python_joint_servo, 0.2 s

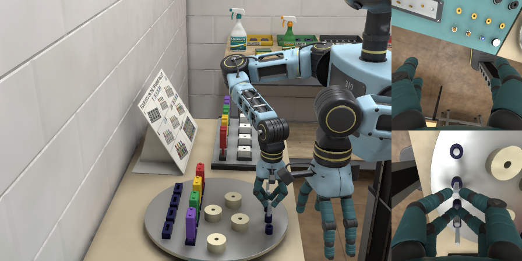R joints 82 25 -107 123 72 -77 117, 297 -30 86, 0 0 -100, 96 -27 0, 8, tips 19 -13 131, 19 11 131, -19 7 131, -19 -7 131. L joints 25 109 -12 111 -69 96 -75, 359 443 338, 0 0 -100, 0 -100 0, 112, tips 19 66 131, 19 -66 131, -19 -66 131, -19 66 131. Torso joints 797. Base. Camera 688 1088 843, -14 -90 -42, -99 16 -2
right.servo_j([1.429, 0.430, -1.865, 2.147, 1.261, -1.350, 2.045])
right.gripper.move(0.008)
right.move_thumb(0.019, -0.013, 0.131)
right.move_index(0.019, 0.011, 0.131)
right.move_middle(-0.019, 0.007, 0.131)
right.move_ring(-0.019, -0.007, 0.131)
left.servo_j([0.437, 1.908, -0.217, 1.930, -1.198, 1.680, -1.301])
left.gripper.move(0.112)
left.move_thumb(0.019, 0.066, 0.131)
left.move_index(0.019, -0.066, 0.131)
left.move_middle(-0.019, -0.066, 0.131)
left.move_ring(-0.019, 0.066, 0.131)
torso.move(0.797)
base.move(0.000, 0.000, 0.000)

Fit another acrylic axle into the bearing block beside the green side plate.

right.servo_j([1.463, 0.442, -1.823, 2.177, 1.315, -1.385, 2.045])
right.gripper.move(0.000)
right.move_thumb(0.019, -0.007, 0.129)
right.move_index(0.019, 0.002, 0.128)
right.move_middle(-0.019, -0.001, 0.127)
right.move_ring(-0.019, 0.001, 0.127)
left.servo_j([0.439, 1.909, -0.219, 1.931, -1.198, 1.680, -1.301])
